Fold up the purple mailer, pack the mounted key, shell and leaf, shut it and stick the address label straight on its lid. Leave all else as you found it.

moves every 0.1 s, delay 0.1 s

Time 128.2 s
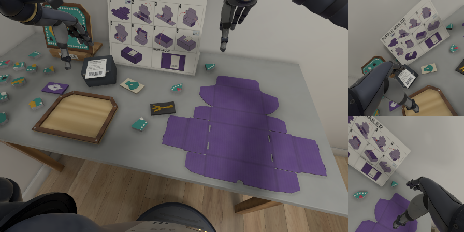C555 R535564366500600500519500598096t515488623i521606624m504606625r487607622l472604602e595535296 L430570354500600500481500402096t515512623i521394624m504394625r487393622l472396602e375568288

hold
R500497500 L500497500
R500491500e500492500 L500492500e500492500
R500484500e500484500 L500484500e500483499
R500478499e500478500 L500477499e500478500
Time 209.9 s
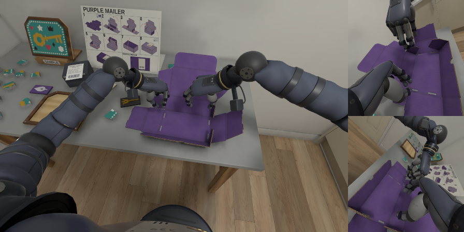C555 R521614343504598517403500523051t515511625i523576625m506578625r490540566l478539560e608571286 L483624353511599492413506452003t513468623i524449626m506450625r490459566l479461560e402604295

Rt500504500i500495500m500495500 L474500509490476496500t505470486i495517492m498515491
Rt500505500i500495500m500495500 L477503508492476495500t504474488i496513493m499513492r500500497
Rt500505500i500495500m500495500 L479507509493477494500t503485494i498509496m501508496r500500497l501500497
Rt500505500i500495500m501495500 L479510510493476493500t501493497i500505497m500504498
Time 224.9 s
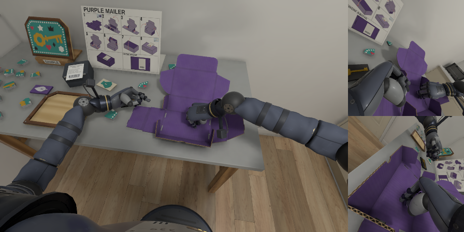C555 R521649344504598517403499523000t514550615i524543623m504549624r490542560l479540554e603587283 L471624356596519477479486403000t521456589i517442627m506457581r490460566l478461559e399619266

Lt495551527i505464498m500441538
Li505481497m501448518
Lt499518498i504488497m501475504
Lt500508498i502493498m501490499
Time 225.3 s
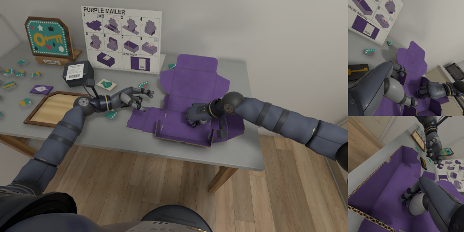C555 R521649344504598517403499523000t514550615i524543623m504549624r490542560l479540554e603587283 L471624356596519477479486403087t515505625i521401626m505404626r490460566l478461559e399619266

hold
hold
L510502507502500500500t500489501i500509501m500508500
L520503514504500499500i500512501m500512500
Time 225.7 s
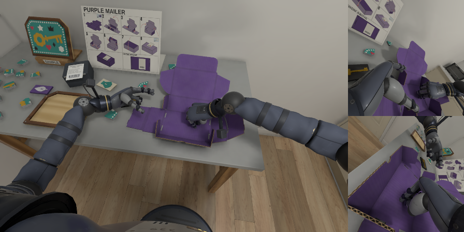C555 R521649344504598518403499523000t514550615i524543623m504549624r490542560l479540554e604587283 L472624356596519477480487403096t515512623i523395625m506394625r490460566l478461559e400619267

L524503517505500499500t500487501i500512500m500512500
L523503517505500499500t500488500i500510500m500511500
L522503516505500499500t500488500i500511500m500512500
L521505516505500499500t500488500i500512500m500512500
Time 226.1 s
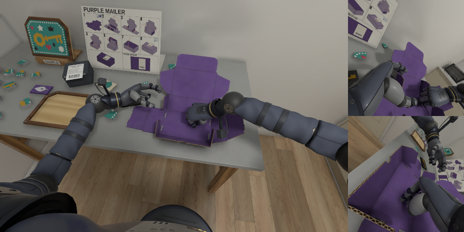C555 R521649344503598517403499523000t514550615i524543623m504549624r490542560l479540554e603587283 L481625362596519478479494402074t515497625i523409625m506408625r490460566l478461559e407622273

L518511513504500499500t500489500i500511500m500512500
L514515508t500496500i500501500m500502500
Rm500505503 L508511504501500500500t501485498i500506499m500507498r500500498l500499498
Lt500498500i500503500m500504500r500500501l501500500
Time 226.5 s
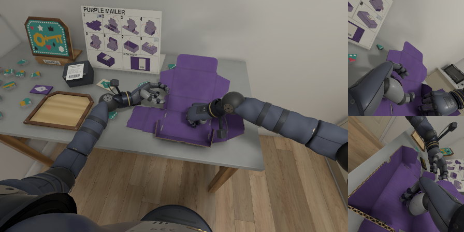C555 R521649344503598517403499523000t514550615i524543623m504549624r490542560l479540554e603587283 L489628367596519479478500402048t515484625i523422626m506421626r490460566l479461559e415624277

Lt500494499i500506499m500506499r501500500
Rm500505502 Lt501483496i499511498m500511498r500500498l501500499
Lt499503500i501500500m500499500r500500501l500500501
L500502501498500500500i501497501m500497501l500500501
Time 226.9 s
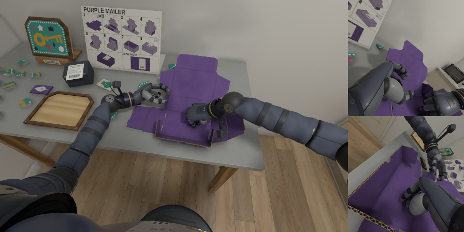C555 R521649344504598517403499523000t514550615i524543623m504549625r490542560l479540554e604587283 L489629367596519479478500402032t516475623i523428625m506428624r491460565l479461559e416624277

L500504502492500501500t499512502r500500502
L500506502488500503500
L499504494494500501500
L498500485503500499500
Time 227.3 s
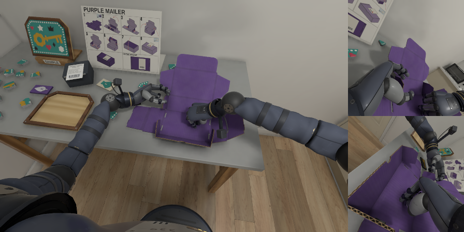C555 R521649344504598517403499523000t514550615i524543623m504549624r490542560l479540554e603587283 L489631367596519477479490403041t515481624i524425625m506425625r490460566l479461560e414623279

L497499481505501499500
L496499481503501499500
L496501481500502500500
L497503481496503500500
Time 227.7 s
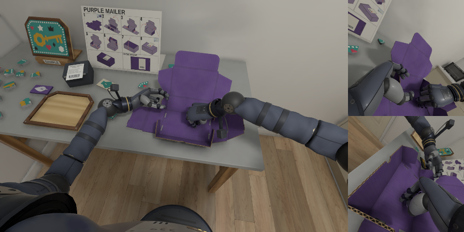C555 R521649344504598517403499523000t514550615i524543623m504549624r490542560l479540554e603587283 L488630359596518477478495403042t515481624i524425625m506424625r490460566l479461560e412624271

L497505482491502501500
L497506484489502502500m499501500
L498506490492502502500
hold
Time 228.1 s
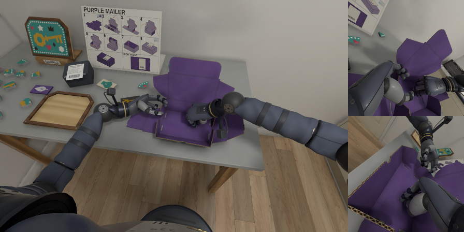C555 R521649344504598518403499523000t514550615i524543623m504549624r490542560l479540554e603587284 L487631351595517473475485404041t515482624i524425625m507425625r490460566l479461560e406623267

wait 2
Lm498498500
hold
Rt495491504i506511504m499506503r500499501l500500501
Rt495484504i506516504m499513503r500499503l500500502 Lm498497501
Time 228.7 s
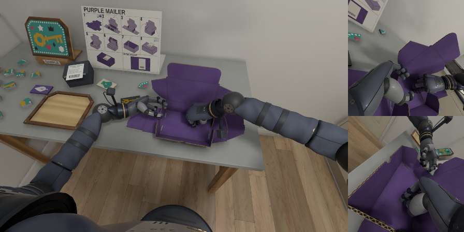C555 R521649344504598518403499523000t514550615i524543623m504549624r490542560l479540554e603587284 L487631350594517471474483405041t515482624i524425625m507426625r490460566l479461560e405623267

Rt495477505i506523506m500521504r500498504l500500503
Rt495474504i506525506m500523503l500500502 Lm498497501
Rt500485503i505527507m501517501r500500502l500500502
Ri503528504m502510499r500500502
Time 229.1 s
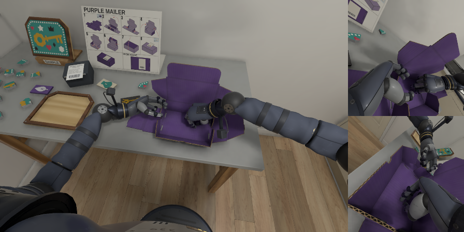C555 R521648344504598517403500523009t510531619i523545624m504564627r490540564l478540557e604587284 L486631350594518471474483405041t515482624i524425625m506425625r490460566l479461560e405623267

Rt502499502i502532502
Rt502500502i502532501m502499499r500500501l500499501
R500498501t502501502i501530500m500496500
R499475501t502501502i499525501m500495500 Lm498497500
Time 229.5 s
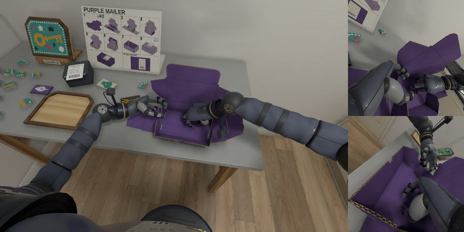C555 R521649344504598517403499523025t511525621i523558622m506573625r490540566l478540558e604587283 L487631350594517471474483405042t515482624i524425625m506425626r490460566l479461560e406623267

R501455499t502501501i499510500l501499501
R506450491501500500500i501492502
R514459480504500499500t501500501i502487503
R522471469510499499500t501500501i501488502 L502504500m499496501
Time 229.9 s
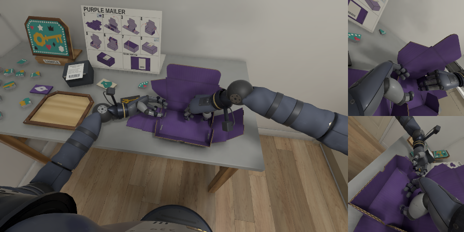C555 R523630340504598519403500523031t514526623i524577625m506568625r490540566l479539560e611578281 L487631350594517471474483405041t515482624i524425625m506426625r490460566l479461560e406623266

R526481462514498499500 Lm499496501
R527488458516498499500i499497499
R519493467513499499500e526494461 L500504501
R508497485506499499500 Lm499496500
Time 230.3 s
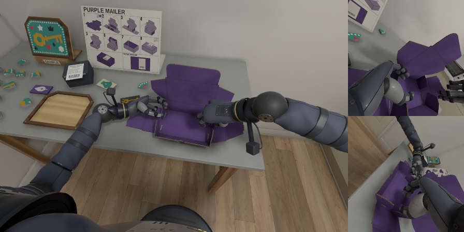C555 R533623326505593537402497521027t514526624i524568626m506568625r490540566l479539560e623576266 L487631350594518471474483405041t515482624i524425625m506425625r490460566l479461560e405623266

hold
hold
hold
Lm498496501
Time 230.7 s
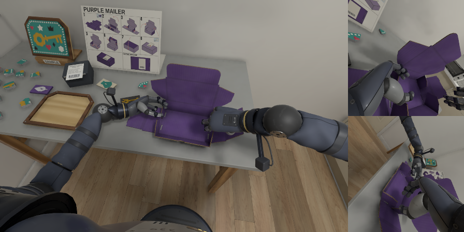C555 R535622322506591542402497520027t514526624i523567625m506568625r490540566l479539560e626575262 L487631350594517471474483405041t515482624i524425625m507425625r490460566l479461560e406623266

L500504501
R500501501
hold
R500501501
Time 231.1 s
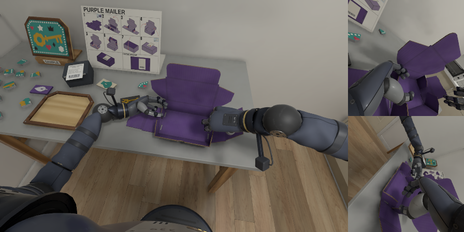C555 R535622322506591542402497520027t514526624i523567625m506568625r490540566l479539560e626575262 L487631350594517471474483405042t515482624i524425625m507425625r490460566l479461560e405623266

hold
hold
R499513501
R498526502500501500500
R498530502
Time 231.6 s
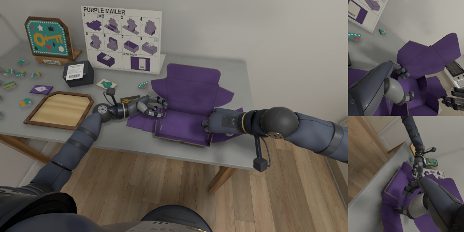C555 R535626323506591542402497520027t514526624i523567625m506568625r490540566l479539560e626576262 L487631350594517471474483405042t515482624i524425625m506424625r490460566l479461560e406623266

R499528501
R499517501
hold
hold
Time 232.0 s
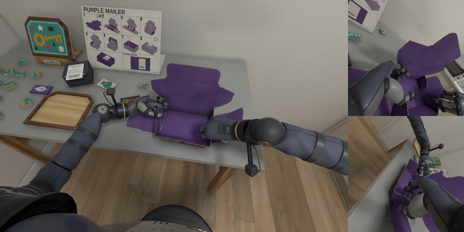C555 R534635323506591542402497521027t514526624i523567625m506568625r490540566l479539560e624581261 L487631350594518471474483405042t515482624i524425625m506425625r490460566l479461560e405623266

Rt501503500i500496500m500496500
Rt501504500i500495500m500495500
R500501501i500495500m500495500
Rt500503500i500495500m500495500
Rt500503500i500495500m500495500 Lm498497500
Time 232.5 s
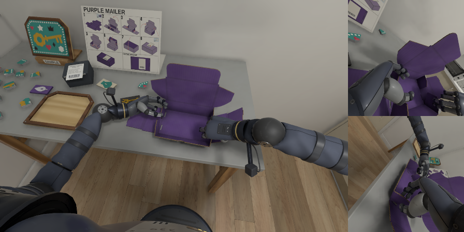C555 R534635323506591542402497521019t515529624i524563625m506564625r490540566l479539560e624582261 L487631350594517471474483405042t515482624i524425625m506425625r490460566l479461560e405623266

Rt500503500i500495500m500495500
Rt500503500i500495500m500495500
Rt500504500i500495500m500495500
Ri500494500m500495500
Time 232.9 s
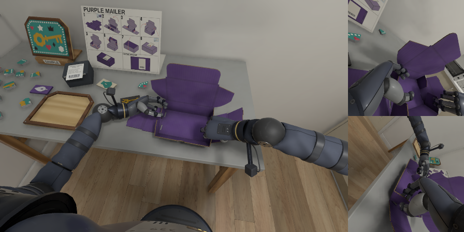C555 R534635323506591542402497521010t515532624i524557626m506558626r490540566l479539560e624582261 L487631350594517471474483405042t515482624i524425625m506425625r490460566l479461560e405623266

Rt500504501i500495500m500495500
Rt500504500m500496499
Rt500501500m500499499 Lm498496501
Rt501513495i498492497m500495497r500500499l500501499
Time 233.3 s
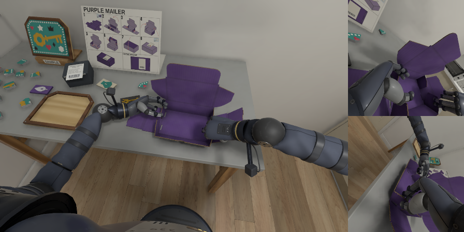C555 R534635323506591542402497521001t515536625i524552626m506552625r490540566l479539560e624582261 L487631350594517471474483405042t515482624i524425625m506425625r490460566l479461560e406623266

Rt503525488i496485493m499489493r500500497l500500497
Rt504534482i494481490m499485491l501500497
Rr500500497l501500497
Ri493481491r500500497l501501497
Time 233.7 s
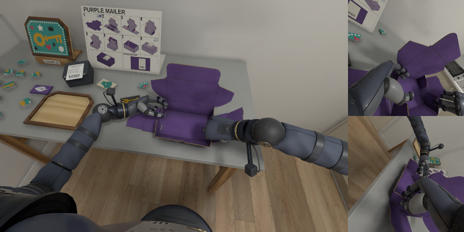C555 R534635323506591542402497521000t516538623i525551625m505549624r490540563l479539557e624582261 L487631350594517471474483405042t515482624i524425625m506425625r490460566l479461560e406623266

R501500500499500500500
Rr500500497l500500498
Rr500500497l500500498
R500501502499500500500
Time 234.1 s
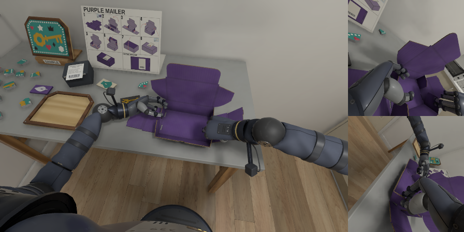C555 R534635323506591541402497521000t516538623i525551626m505550624r490540561l479540555e624581261 L487631350594517471474483405042t515482624i524425625m506425625r490460566l479461560e406623266

R502502509494500501500t504532484r500501498l500501498
R504504516489500502500
R504507519486500503500
R505509519486500503500r500501499l500501499 Lm498498500
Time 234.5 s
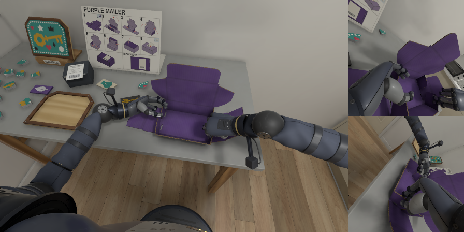C555 R535635326504594534402496521000t516538623i525551626m505550624r490540558l479540552e623580265 L487631350594518471474483405042t515482624i524425625m506424626r490460566l479461560e406623266

R505512518487499502500
R505514516490499501500
R504511510494500501500i494481490m499485491r499501499
hold
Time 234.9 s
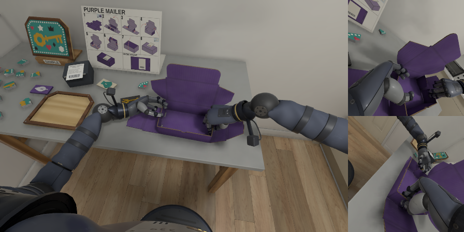C555 R536638333500599515402496521000t515539623i524551626m505550624r490541557l478541551e619579272 L487631350594517471474483405041t515482624i524425625m506425625r490460566l479461560e406623266

hold
R501505500
L500504501499500500500
L500506501503499499500
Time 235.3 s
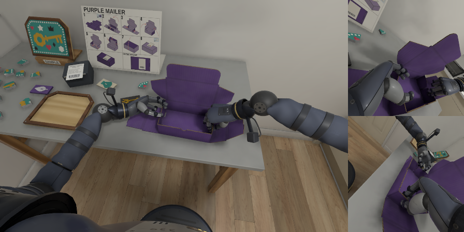C555 R536639334499599514402496521000t515539623i523551625m507550625r490542556l478541551e618579272 L487631350594517471474483405041t515482624i524425625m506425625r490460566l479461560e406623266

L501507500508498498500
L501508499510497498500m499496501
L501508500510497499500
L501507500510497499500
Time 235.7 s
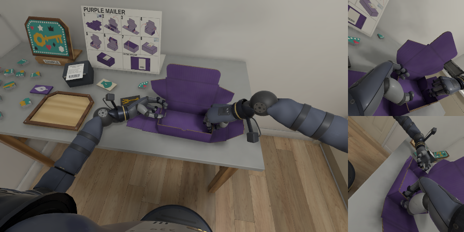C555 R536639334499599514402496521000t515539623i523551625m507550625r490542556l478541551e618579272 L487632349595518476476495403042t515482624i524425625m506425625r490460566l479461560e409625262

L501507500510497498500
L501506500506498499500
Lm499499500
hold
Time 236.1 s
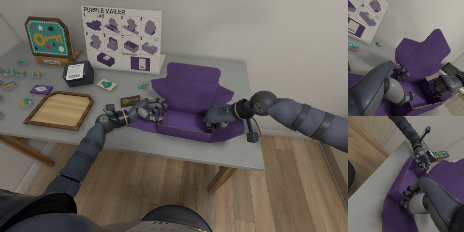C555 R536639334499599514402496521000t515539623i523551625m507550625r490542556l478541551e618579272 L487633349596519482480509402043t516481624i524425625m506423626r490460566l479461560e413628258

Lm499500500
Rt502524490i497486494m498488493r500501499 Lm499501500
Rt501509497i499495498m499496498r500501500 Lt498501500
Rt500499500i500501500m500501500r500499500
Rt500498500i500502500m499502500r500499500 Lm499501500
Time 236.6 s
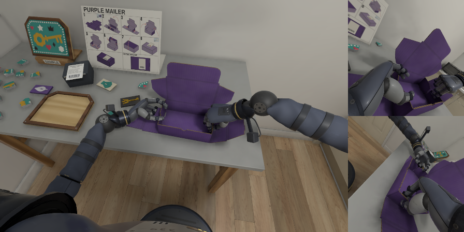C555 R536639334499599514402496521000t516538624i523551626m507551625r490542556l478541551e618579272 L487633349596519482480509402042t516481624i524425625m506423626r490460566l479461560e413628258

Rt500497500i500503500m500503500
Rt500496500i500504500m500504500
Rt500488500i499515499m500515499r500499502l500499501 Lm499501499
Rt500481501i499521500m500519500r500499506l500498505 Lt497501500
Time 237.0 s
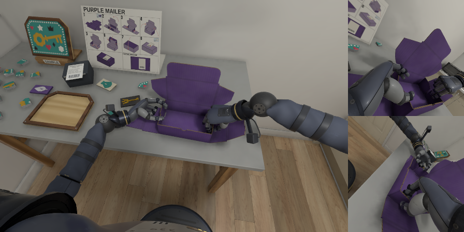C555 R536640333500599514402497521010t515532624i523558626m507557625r490541557l478541551e618579272 L487633349596519482480509402042t516482624i524425625m506424625r490460566l479461560e413628258

Rt500482501i500517500m500520501r500499505l500499504
Rt500489500i501513500m500513501
Rt500496500i501506500r500500502l501500502
Rr500500502
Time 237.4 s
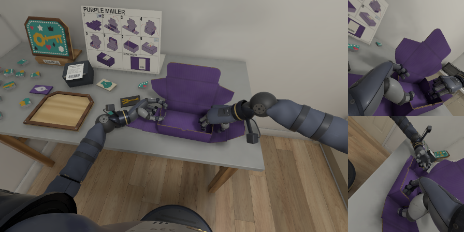C555 R536640333500599514402497521047t515515624i523577626m507577625r490540562l478540556e618579272 L487633349596519482480509402042t516482624i524425625m506425625r490460566l479461560e413628258

Rr500500502 Lm499500501
Rr500500502l500500502
R500497500r500500502
R500479500r500500502l500500502e504488501 Lt497500500
R503461500501499502500e509482497
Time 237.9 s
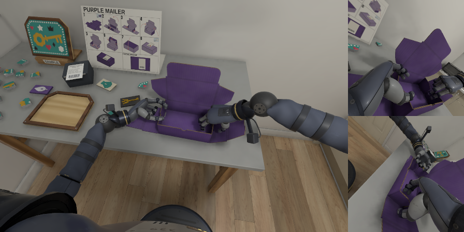C555 R536636333500599514402497521048t515515625i524578626m507578625r490540565l478540559e619577272 L487633349596519482480509402042t516482624i524425625m506425626r490460566l479461560e413628258

R515461499501499511500r500500501e517488481
R528472497501499520500l501499501 Lt496500501m498500500
R536482498501499525500
R538488499501499526500 Lt496500500
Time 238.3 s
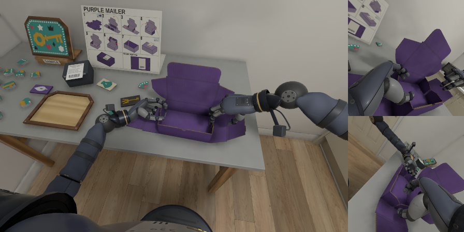C555 R544623332480597516405477520048t515515625i524578626m507578625r490540566l479539560e625574264 L487633349596519482480509402042t515482625i524425625m506424626r490460566l479461560e413628258

R538490500501499526500 Lt497499499
R538491500501499527500 Lm499500499
R539494499502499527500
R540501498502499525500e493525487
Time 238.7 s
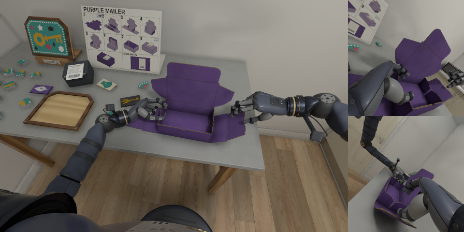C555 R559617332443581517421441517048t515515625i524578626m507578625r490540566l479539560e629582250 L487633349596519482480509402042t515482625i524425625m506424625r490460566l479461560e413628258

R538517497501500517500e488530491
R531534496500500507500e483533495 Lm500501500
R517545497499500502500e479533500
R505546499e481527505
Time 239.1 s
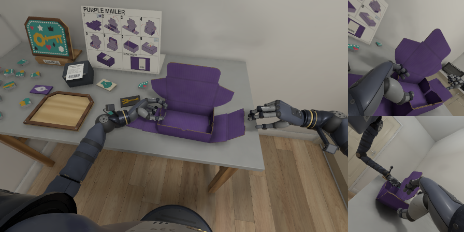C555 R573626330428567518435426516048t515515625i524578626m507578625r490540566l479539560e624594245 L487633349596520482480509402042t515482625i524425625m506425625r490460566l479461560e413628258

R500530500 Lm499500501
R499511501 Lm499500501
Lt497500499
hold
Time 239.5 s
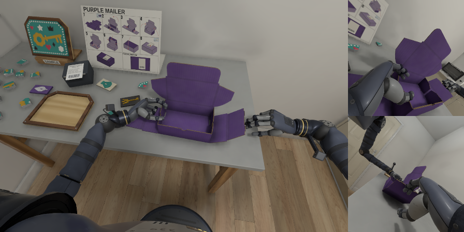C555 R573636330428567518435426516048t515515625i524578626m507578625r490540566l479539560e619601247 L487633349596519482480509402041t515481625i524425625m506425626r490460566l479461560e413628258

hold
hold
R504505500
R505510499 L501503501500500500500t497501500
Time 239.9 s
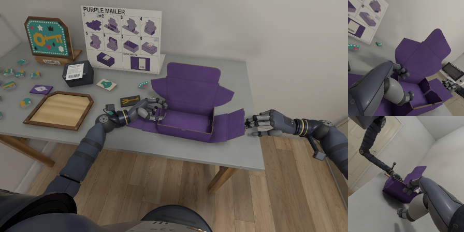C555 R574636330428567518435426516048t515515625i524578626m507578625r490540566l479539560e619601247 L487633349596519482480509402041t515481624i524425625m506425626r490460566l479461560e413628258

R493507502
R478500506 L500503501500500499500
R473489506500500499500
R475480505500500498500 L500503500500500500500t497501501
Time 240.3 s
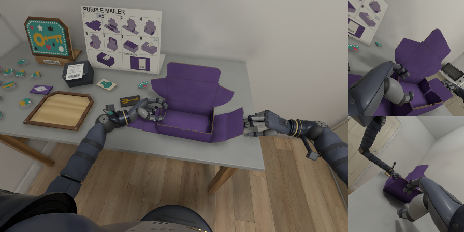C555 R568637331428567517435426516048t515515625i524578626m507578625r490540566l479539560e617603247 L487633349597519482480510402042t515482624i524425625m506425626r490460566l479461560e413628258

R475478506500500498500e505493501
R473480506 Lm499500499
R471484506499500499500
R469487507499500498500m499501500
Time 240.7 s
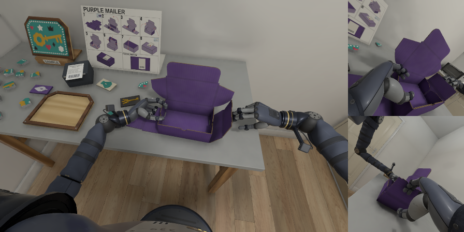C555 R557628333430569517433428517048t515515625i524578626m507578625r490540566l479539560e618601248 L487633349597519482480510403042t515482625i524425625m506425625r490460566l479461560e413628258

R467491508500500497500
R467497507500500497500 Lt496500499
R468504507499500497500e492502513
R471512506499500496500e491503513 Lm500500501
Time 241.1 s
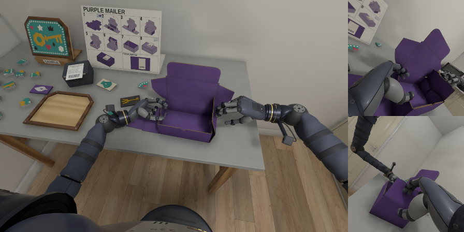C555 R543626336433572516430431517048t515515625i524578626m506579625r490540566l479539560e616602252 L487633349597519482480510403041t515481625i524425625m506425625r490460566l479461560e414628258

R477521505499500496500e490506510
R484526504499500496500
R492518502 Lt497502500
hold
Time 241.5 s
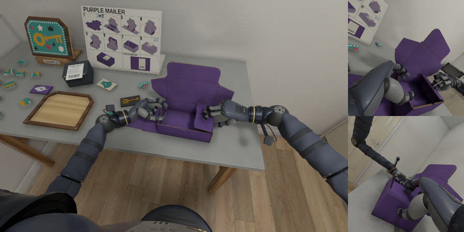C555 R534634338437576515426435518048t515515625i524578626m506579625r490540566l479539560e612604257 L487633349597519482480510403041t515481624i524425625m506424626r490460566l479461560e414628258

R499502500 L500503501
Rm501499501
hold
R501502501499498499500t500501500m501499500
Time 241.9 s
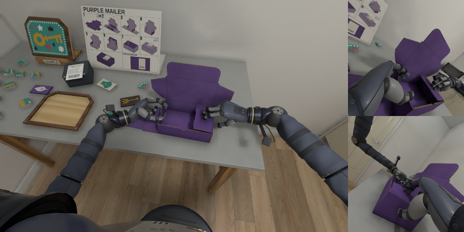C555 R534635338437576515426435518049t515515624i524579626m506579626r490540566l479539560e611604257 L487633349597519482480510403042t515481624i524425625m506425626r490460566l479461560e413628258

R502502502499497498500i500499500
R499504503498498491500t500508499i500495499m500495498r500500499l500500499
R497506502496499482500r500500498l500501498 L500502501499500500500
R497505502495500477500m499495499 Lt496502500
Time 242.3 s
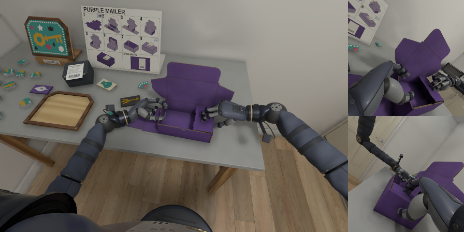C555 R534636339445583512419444517045t515517624i524577625m507578625r490540566l479539559e611603260 L487633349597519482480510403042t515481624i524425625m506425626r490460566l479461560e414628258

R498505502495500477500i500496500m499495500r500501498l500501498 Lm499501499
R499505501495500478500t500504500i500496500
R499504501496500480500i499496500m500496500 Lm499500499
R500504501496500482500t500504500m500497500r500500499e497480520
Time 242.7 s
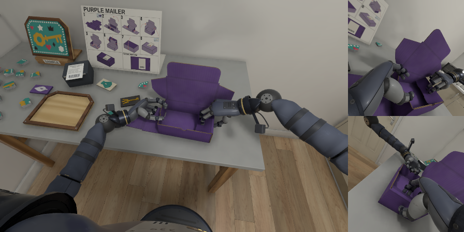C555 R535639339476597505405475520036t515523624i524573625m506574625r490541563l479540557e614592268 L487633349597519482480510402042t515482625i524425625m506425625r490460566l479461560e413628258

R500503500496500483500t500504500i500497500m500497500 L501503500
R501502500497500485500i500497500m500497500 Lm500500501
R502503500498500488500t500503500i500496500m500496500
R503503500t500503499m500496499 Lt497501499
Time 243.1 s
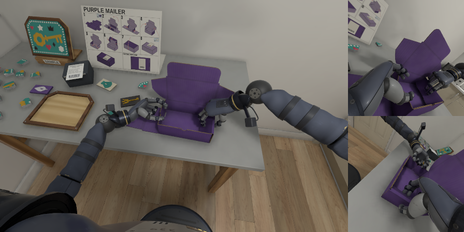C555 R536640338501600500402501521029t516527624i523571625m506571625r490541563l479540557e611584277 L487633349597519482480510402042t515482625i524425625m506425625r490460566l479461560e414628258

R504503500500500501500t500503499i500496499m500496499 Lm499500500
R504504500501500504500t500503499i500495499m500496499
R504505500501500505500 Lt497501500
R502511500t500501500i500497500
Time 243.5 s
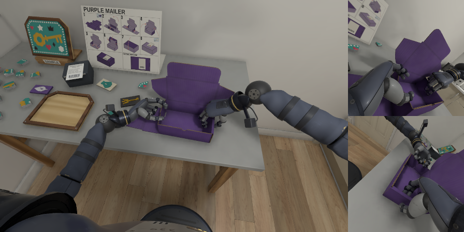C555 R537641338499600500402499521024t516530623i524569625m506569624r490541563l479540557e612585276 L487633349597519482480510402042t515482624i524425625m506425625r490460566l479461560e414628258

R501515500t500501500i500497500m500497500
R501514499t500503500i500497500m500497500
R502512499498500499500t500504499i499496499m500497499r500500502l500500499
R502508499496500494500t500506499i499496499m500496499
